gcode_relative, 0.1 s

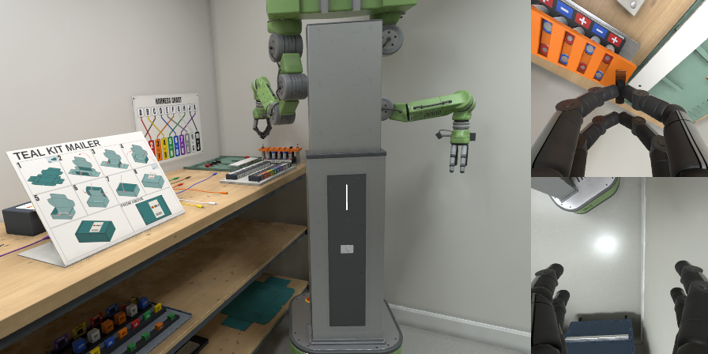R 40 -479 37, 0 0 -100, 89 -46 0, 126, tips 18 -74 147, 18 74 147, -18 74 147, -18 -74 147. L 476 333 155, 26 4 -96, -16 99 -1, 1, tips 18 9 146, 18 -8 147, -18 -6 146, -18 5 146. Base. Camera -1508 200 370, 97 6 -22, 5 -100 -5

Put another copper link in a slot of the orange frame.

T2 G91 G1 X-3.8 Y-17.5 Z-0.6 A-0.1 B0.0 C-4.2 S0.0
